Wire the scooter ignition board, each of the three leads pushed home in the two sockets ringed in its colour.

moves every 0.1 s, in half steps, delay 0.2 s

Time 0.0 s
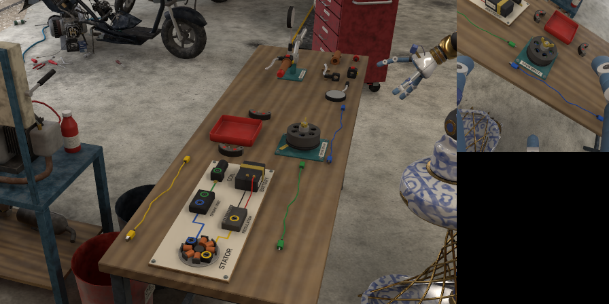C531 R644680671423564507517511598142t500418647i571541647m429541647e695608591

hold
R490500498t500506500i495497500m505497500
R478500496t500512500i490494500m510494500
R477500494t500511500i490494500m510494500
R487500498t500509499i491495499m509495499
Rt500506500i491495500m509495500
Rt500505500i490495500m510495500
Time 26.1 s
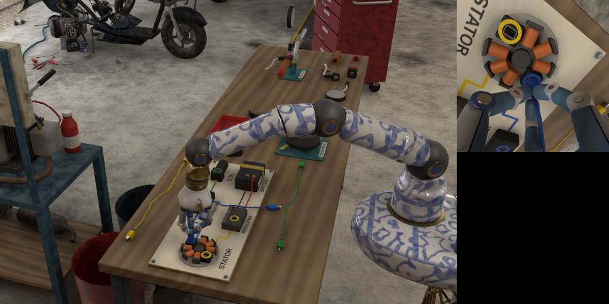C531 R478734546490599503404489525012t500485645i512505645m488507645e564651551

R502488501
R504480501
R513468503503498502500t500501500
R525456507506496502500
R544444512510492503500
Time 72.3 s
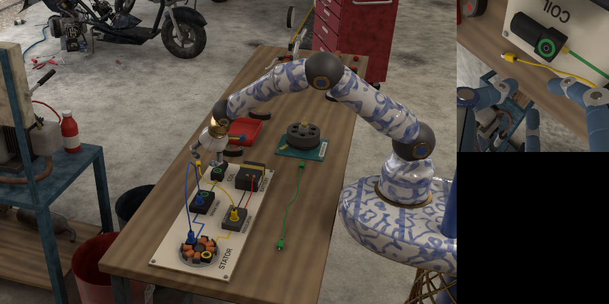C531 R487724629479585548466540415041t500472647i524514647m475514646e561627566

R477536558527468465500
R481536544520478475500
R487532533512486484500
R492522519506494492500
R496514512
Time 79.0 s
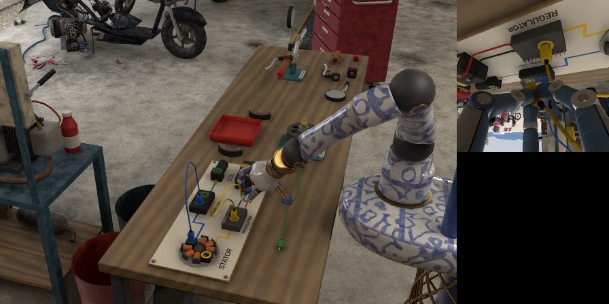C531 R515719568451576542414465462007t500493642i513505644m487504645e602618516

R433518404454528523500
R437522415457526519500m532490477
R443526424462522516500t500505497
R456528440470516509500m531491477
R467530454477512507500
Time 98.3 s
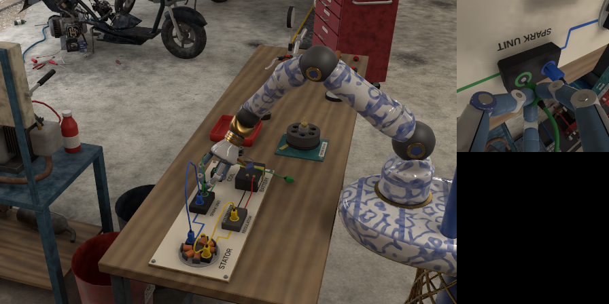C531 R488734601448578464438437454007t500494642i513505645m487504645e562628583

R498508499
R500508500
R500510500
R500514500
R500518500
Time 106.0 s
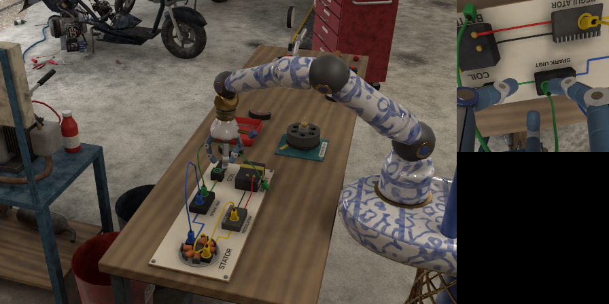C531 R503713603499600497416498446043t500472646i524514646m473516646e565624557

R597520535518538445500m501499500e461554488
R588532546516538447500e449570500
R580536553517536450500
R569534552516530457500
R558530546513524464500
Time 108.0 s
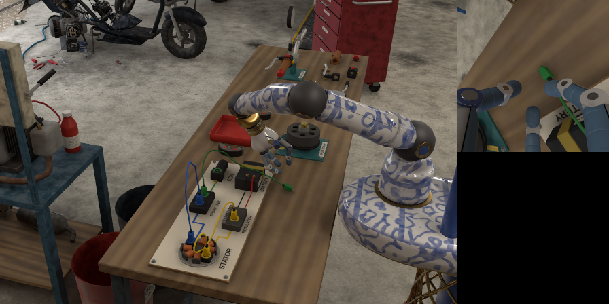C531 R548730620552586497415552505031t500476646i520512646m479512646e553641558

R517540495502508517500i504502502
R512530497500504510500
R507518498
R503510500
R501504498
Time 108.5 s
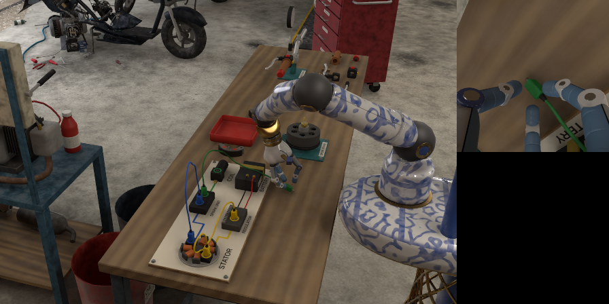C531 R553743618533594494407533514030t500476647i519511647m480511647e556637558

hold
hold
R500502500t500504500i497498500m503499500
R500504500t500509500i492496500m508496500
R500504500t500504499i498499499m502499499
R500504500t500506498i492496497m508496497
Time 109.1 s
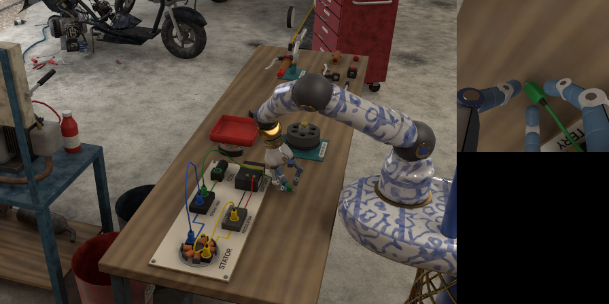C531 R553745618532594494407533514030t500477647i520511647m480511647e555637559

R500504500t500504500i496498500m504498500
R500504500i497498501m503498501
Rt500503501i502502501m498502501
Rt500502498i495498497m505498497
Rt500506496i489494494m511494494
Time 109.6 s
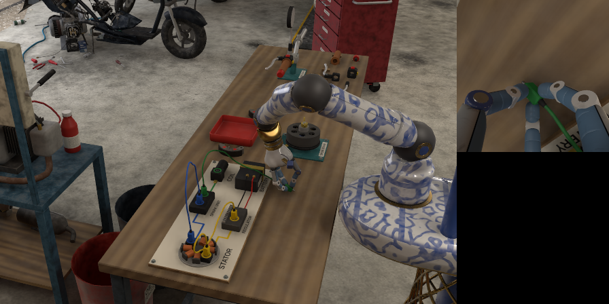C531 R553746618533594494407533514015t500486647i514508647m485508647e555638559

Rt500509494i485491491m516491491
Rt500507496i486493492m514493492
hold
R500494500t500505498i486496493m514496493
R500488500
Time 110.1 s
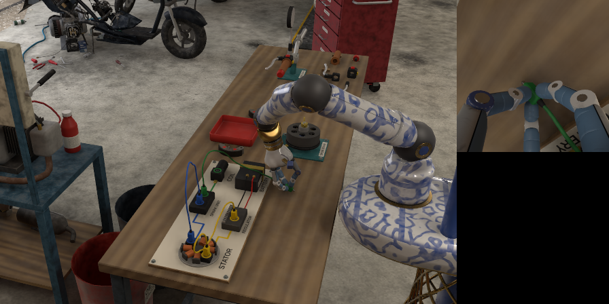C531 R553746618533594494407533514010t500489644i513505645m487505645e555638559

R500480500i485496493
R500476500
R500474500
R502476501i485496492e506492489
R500484500m515496493e505496491
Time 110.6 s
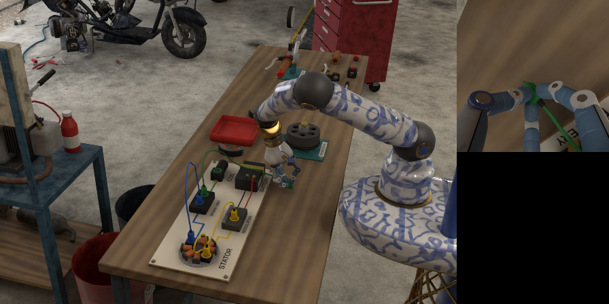C531 R553742618532594494407533514009t500490644i513505646m487506645e556636559

R500494500
Rm515496492
Rt500504498
R500498500502500501500t500506497i481494490m519494490
R500490500502502504500t500513492i473490482m526490482
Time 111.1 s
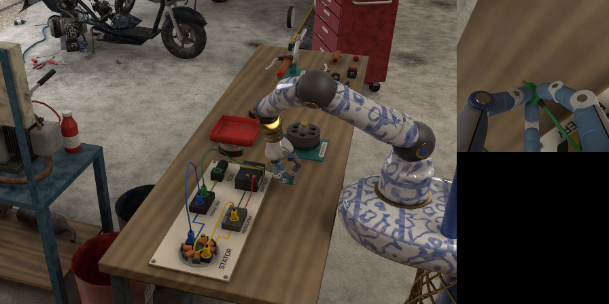C531 R553739618532594494407533514009t500490644i513506646m487506646e557634557

R497478500502502507500t500514491i472489480m528489480
R488458503505502517500t500512493i472489480
R472442506507504526500m529489480
R456434511509508537500t500510495i471489480e549438493
R436434516511508544500i471490479e552442495
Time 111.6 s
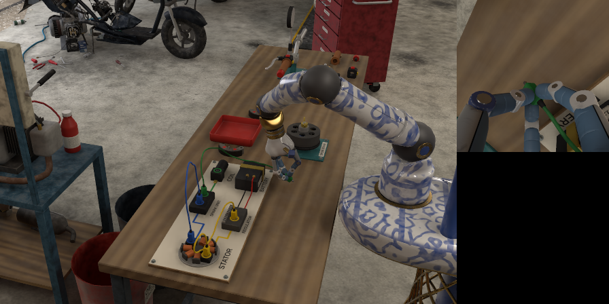C531 R552735618526596496405527516007t500493642i512505645m487506645e561629556

R416446520513508548500t500509495e546452503
R400462523513510551500e534466512
R391480526512510553500i470489479m530490479e517480521
R386496525512510553500e505488529
R389510525512510553500e498496539
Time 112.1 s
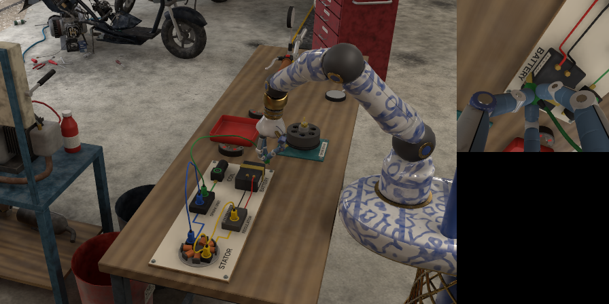C531 R533720623488599506404487524006t500494642i512506645m487506645e572616556

R397522524513508548500t500508496i470490478e488506544
R416532520512508543500e478518538
R434538516510506533500t500507496i469490477m531489478
R457538512505504522500
R473532509504502514500
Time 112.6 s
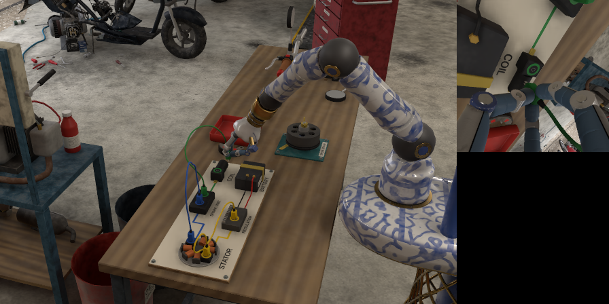C531 R505723629450584518420447527006t500494643i512506645m487506645e570617565

R485524503
R493514499500500503500
R498506499
R500502500t500506497m531490478
hold
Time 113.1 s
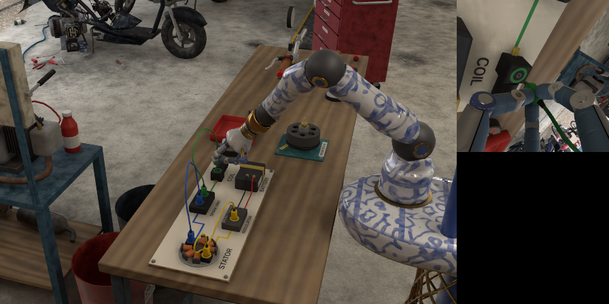C531 R497730631441578522427437526006t500493642i512506645m487506645e563624566

Rt500505497i468490476m531490477
R500500500
R501502498i468491477
R504504498497500500500t500505498i469491478m531491478
R504506498i469491477
R506506499497502498500
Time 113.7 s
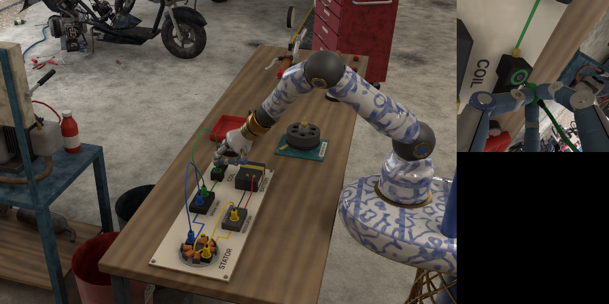C531 R497731631441578522427437527007t500493642i512506645m487506645e563625566

R503506500t500504498i468491477
R502506501
R500508500
R500508500i468492477
R500510500
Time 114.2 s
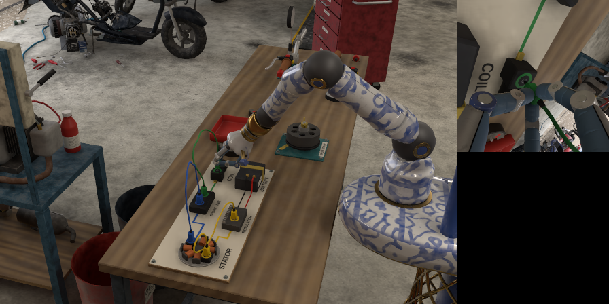C531 R498732631442579521427438528007t500493643i512506645m487506645e563625567

R500510500t500503499m531492478
R500514500
R500518500
R500516500t500502499
Rt500501500i469491477
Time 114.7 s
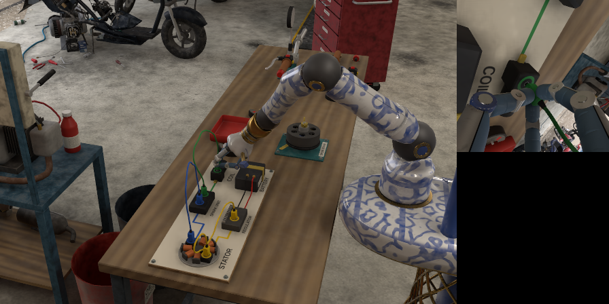C531 R498734631441578521427438528007t500494642i512507645m487507645e561627566

hold
Rt500500501m532491478
Ri477490485m523490485
R499502502t500499500i491498496m509497496
R497496500i500500501m499500500
R496492499496498492500t500499500i500501500m499501500
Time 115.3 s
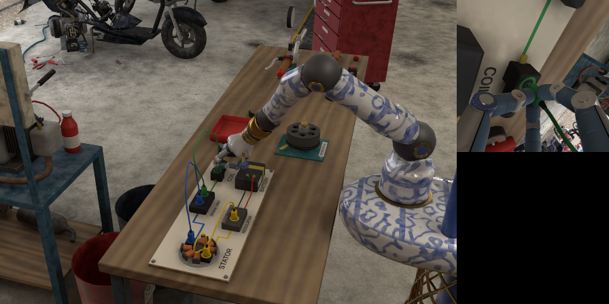C531 R498734631441578521427438528007t500494643i512507645m487507645e561627566

R494488501494500485500t500498500i501501500m499501500
R490484503491500475500t500497500i501501499m499501499e507492513
R489482504489500466500t500497500i502502499m499502499e489516494
R489484504485500458500e468542482
R491486505484502452500i500501500m500501500
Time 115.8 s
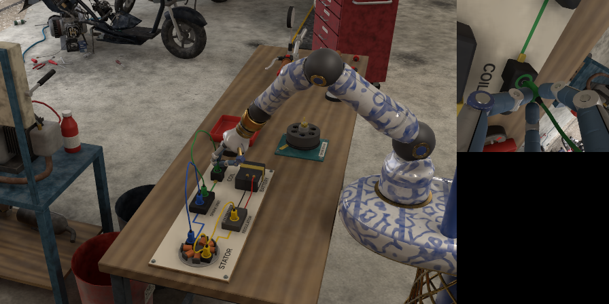C531 R497732631452586516420449531013t500491643i514508645m484508645e563625569

R493490505486502453500m501499500
R496492505488502460500t500495502i501500501m500500501
R500496503493502474500t500493503i502500501m499500501
Rt500492503
R500500500498500499500i502501501
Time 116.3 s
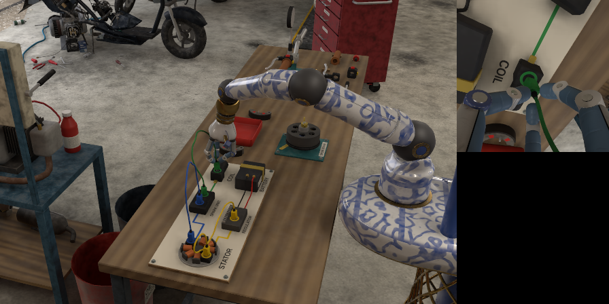C531 R496729632488599505408487536017t500487644i515510646m484509645e554638569

Rt500497501m499501501
Rt500500501i500500501m500500501
R497500498t500504500i496498500m503498500
R496500499t500504500m504498500
R496500499t500505500i495497500m504498500
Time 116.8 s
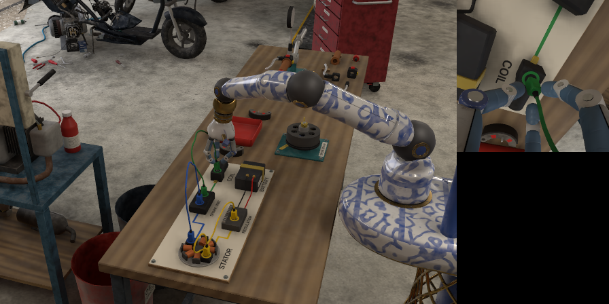C531 R496729632490599504407489536023t500481646i517510647m483510647e553640570

R497500500t500504500i496497500m504498500
Rt500504500i496497500m504497500
Rt500504500i495497500m504497500
Rt500504500i495497500m504497500
R500502500t500504500i495497500m505497500
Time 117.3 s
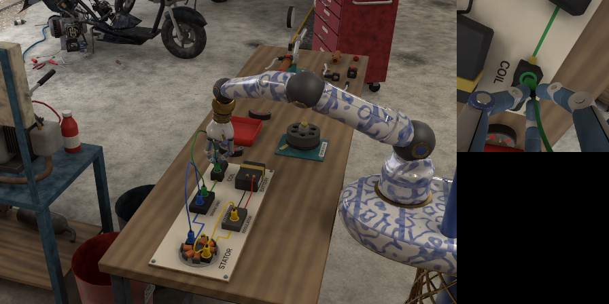C531 R495729632490599504407489536009t500488646i511506647m489506647e553641570

Rt500504500i499500499m501500499
R503502500t500501499i496498498m503499498
R504504501t500507496i489494493m511494494
R504504501t500511494i482490489m517490490
R503508500t500514493i480488487m520489488
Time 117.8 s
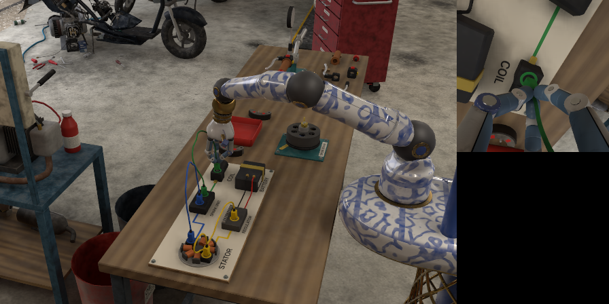C531 R496729632490599504408489536003t500492646i508505647m491506647e553640570

R503512500i480489487
R503518500
R501522498
R501526498
R501528498
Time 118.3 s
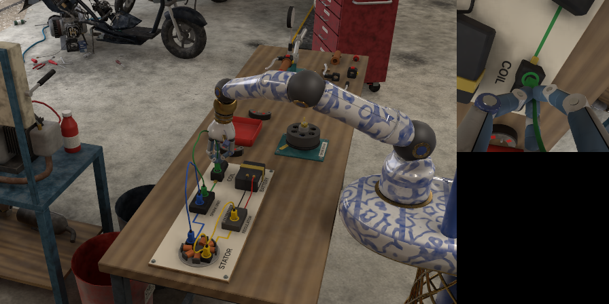C531 R496730632489599504408488536001t500493646i507503646m491505647e553640570

R500530500
R501530498
hold
hold
R501520498
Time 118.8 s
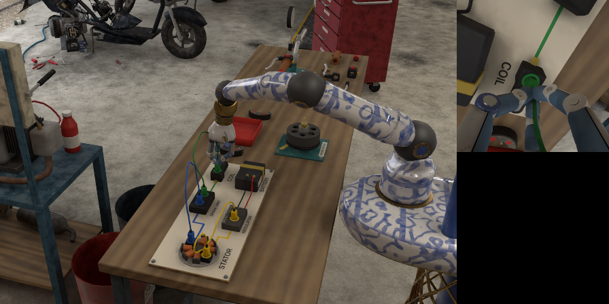C531 R496731632488599505408487536001t500493646i507503646m491505647e553640570

R501512498
R503502500
R503494500
R502490501t500513492
R502490501m519489487
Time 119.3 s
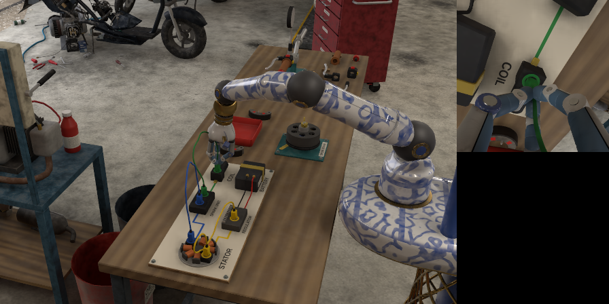C531 R496731632490599504407489536001t500493646i507503647m491505647e553640570

R500494500
R501500498
R503506500e497508495
R503510500t500510494i486493491m515492491
Ri485492491
Rt500511493i483491489m517491489
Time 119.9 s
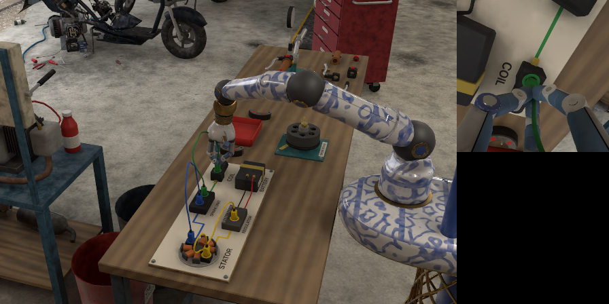C531 R496731632489599504408489536000t500492646i507503647m491505647e553640570

Rt500513493i481490488m519490488
Rt500514492i481490487m519489487
Rt500513493m519490488
R501506498t500505495i489495492m511494492
R500502500t500491499i505504498m496503498
R502498501t500481501i516511500m485509500
R503494500t500480502i518512501m484511501
R501492498t500488501m487508501
R501492498i506504500m495503500
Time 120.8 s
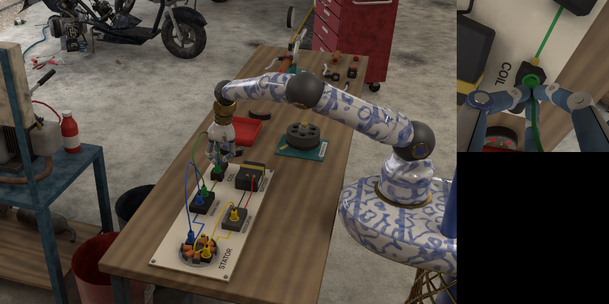C531 R496731632490599504407489536013t500484645i511506645m487507645e553641570

R504490498i502501500
R511486496
R522474492500500503500
R536460487502500507500
R552442480506502512500
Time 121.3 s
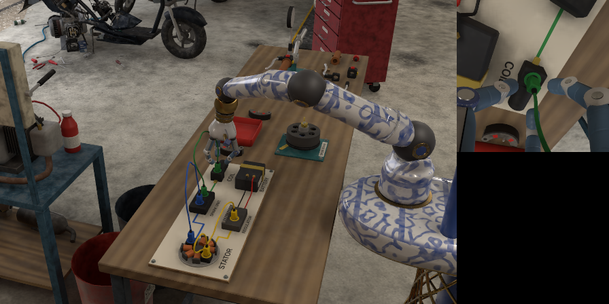C531 R498728631490599504408489536041t500472646i525514646m476514646e554639569

R564430474508502519500
R576422468510504526500e599394445
R584418464512504530500e625392451
R584422464514504531500
R579432468513504528500
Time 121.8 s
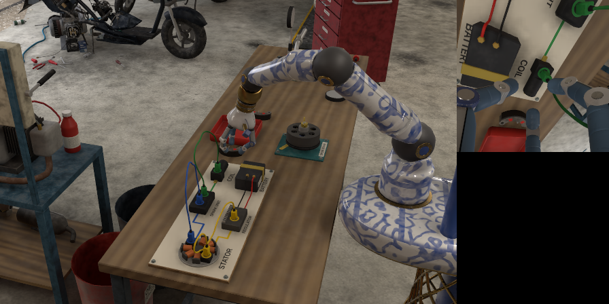C531 R511713626475596510411473537041t500472646i525514646m476514646e570618559

R565446472511504524500
R550458478508504519500
R534472486506502512500e581474513
R519484492502502507500
R507494495
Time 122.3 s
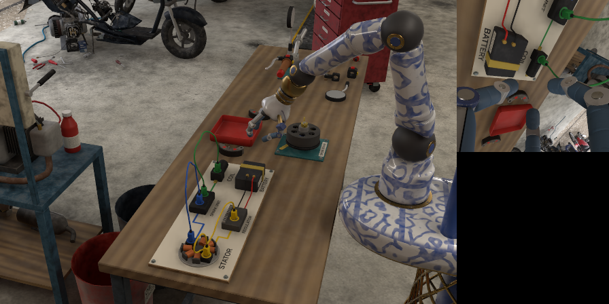C531 R528696618453586521422448535041t500472646i525514646m476514646e607597559

hold
hold
R500498500
hold
hold
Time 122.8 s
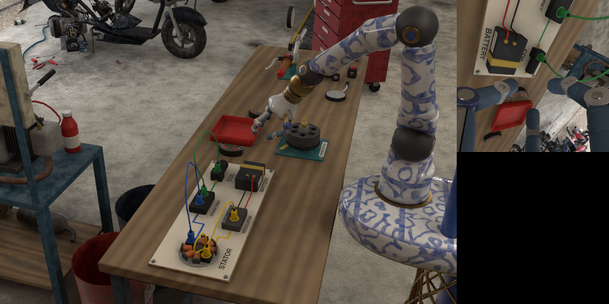C531 R531694617450584522424446535041t500472646i525514646m476514646e613595559

hold
hold
hold
hold
hold
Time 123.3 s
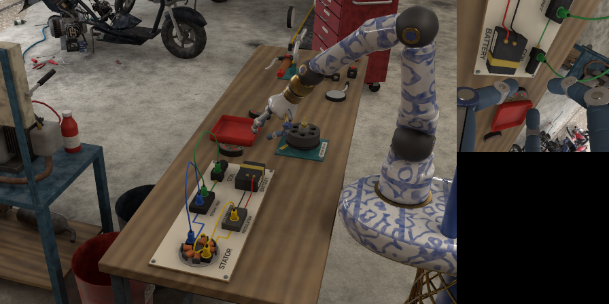C531 R531694617450584522424446535041t500472646i525514646m476514646e613595559

hold
hold
hold
hold
hold
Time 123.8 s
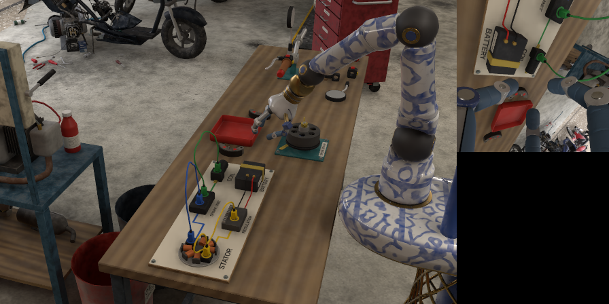C531 R531694617450584522424446535041t500472646i525514646m476514646e613595559

done
